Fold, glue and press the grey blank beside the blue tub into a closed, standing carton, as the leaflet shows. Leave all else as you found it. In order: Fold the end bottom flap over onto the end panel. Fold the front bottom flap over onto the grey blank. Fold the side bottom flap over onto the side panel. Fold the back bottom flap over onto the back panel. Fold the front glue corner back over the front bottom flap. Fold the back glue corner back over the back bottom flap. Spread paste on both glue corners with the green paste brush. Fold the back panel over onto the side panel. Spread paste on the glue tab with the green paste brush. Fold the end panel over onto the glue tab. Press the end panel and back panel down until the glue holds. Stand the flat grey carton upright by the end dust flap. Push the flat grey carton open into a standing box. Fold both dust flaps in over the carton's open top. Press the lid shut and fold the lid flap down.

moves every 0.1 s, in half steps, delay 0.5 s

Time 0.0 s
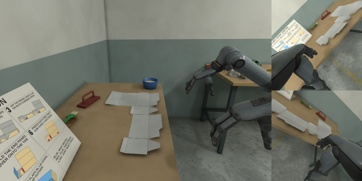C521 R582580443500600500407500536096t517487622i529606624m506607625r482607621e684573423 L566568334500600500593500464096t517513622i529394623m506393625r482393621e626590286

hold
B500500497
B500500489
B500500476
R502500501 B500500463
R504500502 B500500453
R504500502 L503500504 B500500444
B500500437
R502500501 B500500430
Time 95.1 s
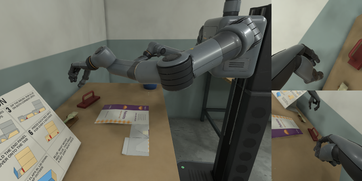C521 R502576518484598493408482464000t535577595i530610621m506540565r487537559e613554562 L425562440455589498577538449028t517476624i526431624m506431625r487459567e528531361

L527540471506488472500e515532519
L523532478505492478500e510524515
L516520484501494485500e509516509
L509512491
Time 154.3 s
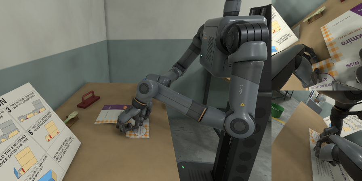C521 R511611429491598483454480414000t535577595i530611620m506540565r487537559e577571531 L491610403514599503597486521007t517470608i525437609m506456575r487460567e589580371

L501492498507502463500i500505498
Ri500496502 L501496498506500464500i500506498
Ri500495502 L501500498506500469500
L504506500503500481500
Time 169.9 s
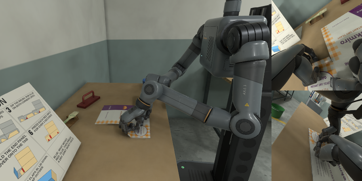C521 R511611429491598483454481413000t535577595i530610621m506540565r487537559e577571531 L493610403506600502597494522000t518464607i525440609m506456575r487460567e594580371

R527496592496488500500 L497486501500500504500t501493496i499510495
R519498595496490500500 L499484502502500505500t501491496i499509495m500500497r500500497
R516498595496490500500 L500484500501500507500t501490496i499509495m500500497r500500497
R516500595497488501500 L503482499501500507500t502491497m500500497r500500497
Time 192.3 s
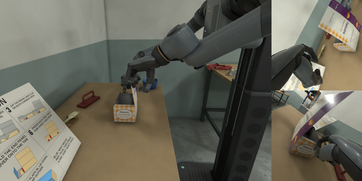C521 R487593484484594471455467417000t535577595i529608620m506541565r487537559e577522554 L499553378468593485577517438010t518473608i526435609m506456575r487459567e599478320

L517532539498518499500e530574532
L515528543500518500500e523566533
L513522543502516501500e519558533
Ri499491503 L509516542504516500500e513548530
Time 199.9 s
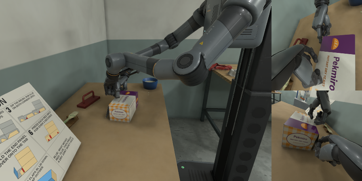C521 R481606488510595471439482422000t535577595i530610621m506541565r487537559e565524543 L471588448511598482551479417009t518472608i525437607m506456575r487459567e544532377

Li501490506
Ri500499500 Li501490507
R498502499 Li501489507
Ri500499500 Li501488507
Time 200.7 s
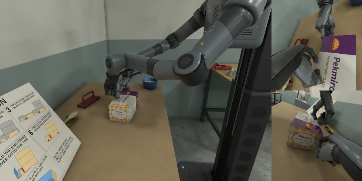C521 R483606488510595471440482422000t535577595i530610620m506541565r487537559e565524543 L471589449511598483551480416008t518472608i525439606m506456575r487459567e544533377

Li501485508
Ri500499501
R498502499 Li501484507
Li501484507
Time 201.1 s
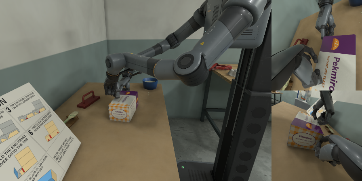C521 R483606488510595471439482422000t535577595i530610620m506541565r487537559e565524544 L471588449511598483551480416009t518472608i525438607m506456575r487459567e544533377

Li501483507
hold
Li501483507
Li501482507
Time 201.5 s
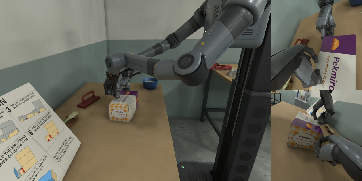C521 R483606488510595471439483423000t535577595i530611620m506541565r487537559e565524544 L471588448511598483551480416009t518472608i525437608m506456575r487459567e544533377

hold
R498500504500500500500 L504522497t500503500i502479507
R488492521504506505500i500498500 L504504497t499508501i502472505
R480482546507510508500 L507482495t499512501i503465503
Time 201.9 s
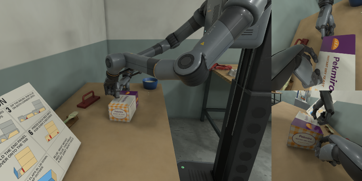C521 R483606488510595471439483423000t535577595i530610621m506541565r487537559e565524544 L471588448511598483551480416009t518472608i525437608m506456575r487459567e544533377

R488476568505510507500 L521464478501496503500t499516508i503463504
R507470579504510505500i500501500 L533452456508492507500t500512507i502475502
R529456568508514507500 L533456431511490508500i499506504
R545442552510518510500i500501500 L528470415513490509500i498520503
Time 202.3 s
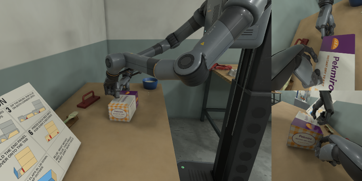C521 R482605489508596472438483424000t535577595i529609621m506541565r487537559e566523545 L471587448511598483551480417016t517475608i526428611m506456575r487459567e544532376

R553436540512524511500 L522480410513490509500i498521502
R553436536512528511500 L518482412511492508500i499511500
R554436530510528510500e594472540 L518484417511492508500e569494444
R555438528510526510500e604500523 L518484417513490509500
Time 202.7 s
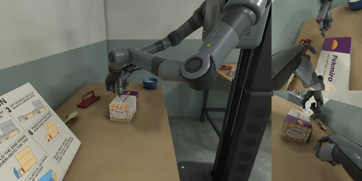C521 R482598505501597476432484429000t535577595i529609621m506541565r487537559e574518556 L475579440508599488556486418049t517491615i529395616m506456575r487459567e551534365

R539458521509518509500e575506509 L519482415513490509500
R513484509504508505500 L518482417513492509500
L509492446
R495504502 L500500479502498501500
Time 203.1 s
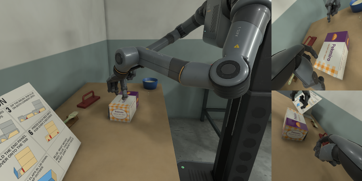C521 R493584513490599486421484441000t535577595i529610621m506541565r487537559e592507569 L479575421501600498562498421039t517491615i527416617m506456575r487459567e566533350

R498502504 L496502503
hold
hold
hold
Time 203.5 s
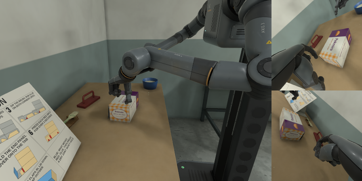C521 R498578515485598491417482447000t535577595i529610621m506541565r487537559e601508570 L483571405494600507566509426039t517491615i527416617m506456575r487459567e580529341

hold
R498502499
R498502499 L498500499
hold
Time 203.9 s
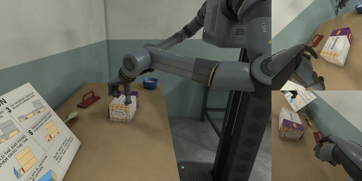C521 R498579516485598491417483447000t535577595i529610621m506541565r487537559e601507570 L482572405494600506566509426039t517491615i527416617m506456575r487459567e580529341

hold
hold
hold
hold
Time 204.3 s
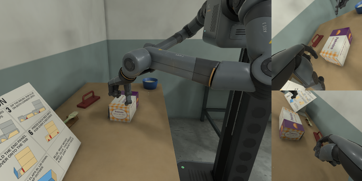C521 R498579516485598491417483447000t535577595i529610621m506541565r487537559e601507570 L482572405494600507566509426039t517491615i527416617m506456575r487459567e580529341

hold
hold
hold
hold
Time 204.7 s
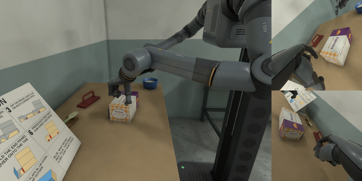C521 R498579516485598491417483447000t535577595i529610621m506541565r487537559e601508570 L482572405494600506566509426039t517491615i527416617m506456575r487459567e579529341

hold
hold
hold
hold
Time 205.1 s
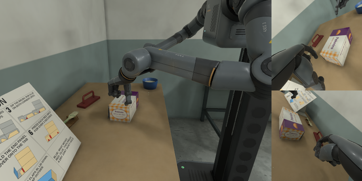C521 R498579516485598491417483447000t535577595i529610621m506541565r487537559e601508570 L482572405494600506566509426039t517491615i527416617m506456575r487459567e579529341

done
